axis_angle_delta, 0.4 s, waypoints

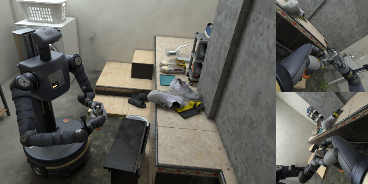R 516 -66 783, -65 76 0, 76 65 -5, 41, tips 15 17 124, 24 73 125, 6 74 125, -10 40 66, -21 39 60. L 497 -45 741, 61 -79 -3, -80 -61 1, 5, tips 17 -36 125, 26 -57 125, 10 -57 126, -10 -43 56, -22 -42 51. Base. Camera 1162 -878 1564, -36 77 -53, 89 46 6

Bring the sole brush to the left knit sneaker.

right position: -0.7 1.0 0.0; rotation: 0.72 -0.70 0.02 0.6; gripper: 2.4; thumb: 0.1 0.9 -0.2; index: -0.1 -0.4 -0.1; middle: 0.0 -0.5 -0.1; ring: 0.0 0.0 -0.1; little: 0.0 0.0 -0.1
left position: 0.0 0.0 0.0; gripper: 0.0; thumb: 0.5 -4.1 -2.3; index: -0.6 2.1 -1.0; middle: -0.5 1.8 -1.0; ring: 0.0 0.1 0.0; little: 0.1 0.0 0.1
